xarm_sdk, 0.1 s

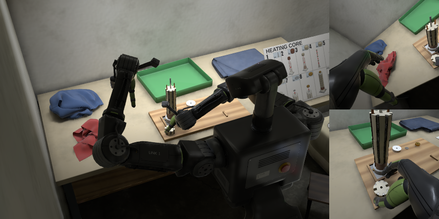R 442 166 63, 42 37 -83, 68 -74 1, 59, tips 15 10 125, 23 83 125, 6 84 126, -10 40 66, -21 39 59. L 377 354 326, 0 0 -100, -100 0 0, 96, tips 15 12 123, 21 -106 124, 4 -106 125, -13 -107 122, -28 -104 102. Base. Camera -787 631 1180, 74 -27 -62, -37 -93 -4
right.set_servo_cartesian([441.5, 165.9, 62.6, 179.5, -34.1, 42.8])
right.set_gripper_position(520)
right.move_thumb(15.3, 9.8, 124.5)
right.move_index(23.2, 83.2, 125.4)
right.move_middle(6.4, 83.9, 125.7)
right.move_ring(-9.6, 40.3, 65.6)
right.move_little(-20.9, 39.2, 59.4)
left.set_servo_cartesian([377.5, 354.3, 326.1, 179.9, -0.2, -89.9])
left.set_gripper_position(850)
left.move_thumb(15.0, 12.0, 123.1)
left.move_index(21.1, -105.6, 124.2)
left.move_middle(4.0, -106.2, 125.3)
left.move_ring(-12.6, -106.9, 121.5)
left.move_little(-28.2, -104.3, 102.2)
base.move(0.0, 0.0, 0.0)

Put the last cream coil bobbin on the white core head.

right.set_servo_cartesian([442.2, 166.8, 49.6, 179.5, -34.3, 42.7])
right.set_gripper_position(518)
right.move_thumb(15.2, 10.0, 124.5)
right.move_index(23.2, 83.0, 125.4)
right.move_middle(6.4, 84.4, 125.7)
right.move_ring(-9.7, 40.1, 65.9)
right.move_little(-20.7, 39.3, 59.5)
left.set_servo_cartesian([377.5, 354.1, 327.2, 180.0, -0.1, -89.9])
base.move(0.0, 0.1, 0.0)
